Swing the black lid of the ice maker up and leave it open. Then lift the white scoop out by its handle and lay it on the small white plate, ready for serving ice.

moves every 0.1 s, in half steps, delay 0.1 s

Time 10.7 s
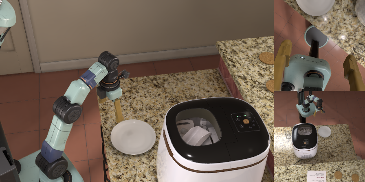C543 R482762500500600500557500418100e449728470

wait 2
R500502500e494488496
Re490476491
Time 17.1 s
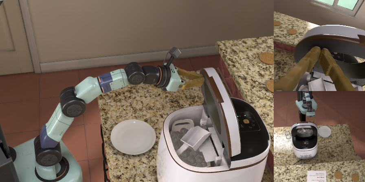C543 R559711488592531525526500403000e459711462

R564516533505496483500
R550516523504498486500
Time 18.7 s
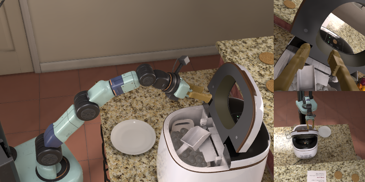C543 R559725482583554516534475409037e466716462

R463540460474496528500e501494496
R461542461474496528500e503500497
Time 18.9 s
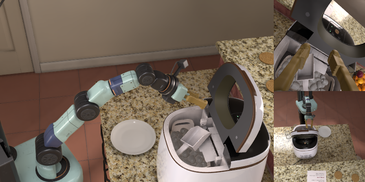C543 R556729478577563512538471412037e466716462

R461544461476494529500
R461544461476494529500
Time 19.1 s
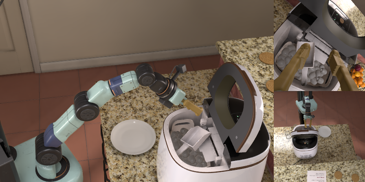C543 R551733474570571507542467416037e466715461

R461544461477494531500
R462542463479494531500
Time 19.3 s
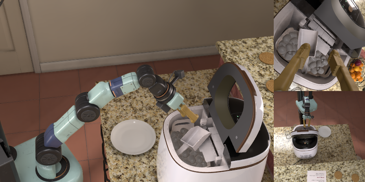C543 R547738470562579502548465420037e467716461

R469534471485494524500
R476526479489496518500
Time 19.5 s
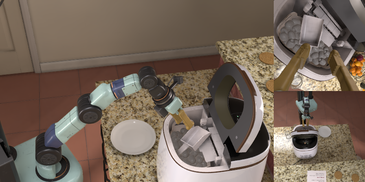C543 R544742466553585498554465424037e469717460

R485514488
hold
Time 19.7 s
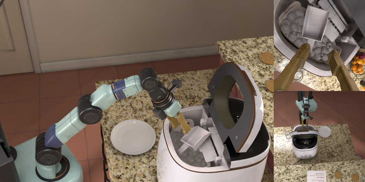C543 R541744464548588496557465425037e469718460

hold
hold
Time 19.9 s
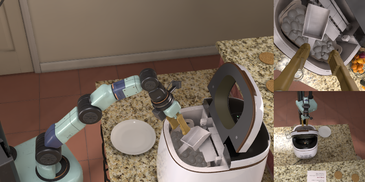C543 R541744464548588496557465425037e469717460

R506520500499500504500
R510538499499500509500
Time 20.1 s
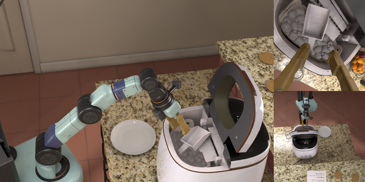C543 R541745464548588496557466425037e469717460

R515552499498502511500
R516556499498502513500
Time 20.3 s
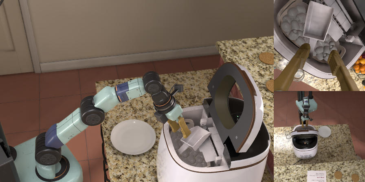C543 R542750464544590495558467425037e471719460

R512554498498502513500
R507550495499502511500
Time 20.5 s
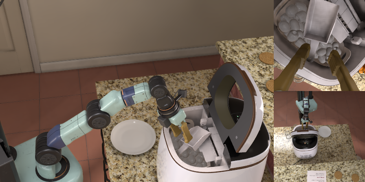C543 R544756464539592494559470425037e475724461

R502542495499502509500
R498534494500500506500
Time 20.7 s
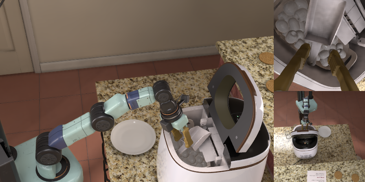C543 R545761463536593494560472425037e477727461

R501528496
R503524497501502502500
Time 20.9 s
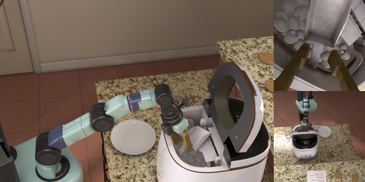C543 R545765463534594494560473425037e478727460

R508522499
R508520499
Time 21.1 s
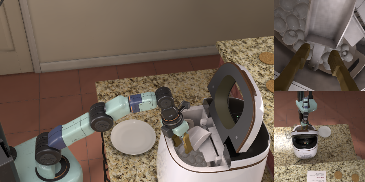C543 R545767463533594494560474424037e477727460

R506512500
R502504499
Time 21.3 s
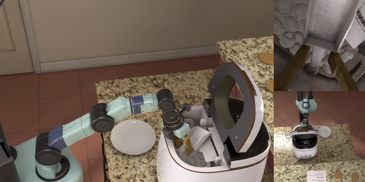C543 R546769463533594494560474424037e478727460

hold
R500500500500500500477
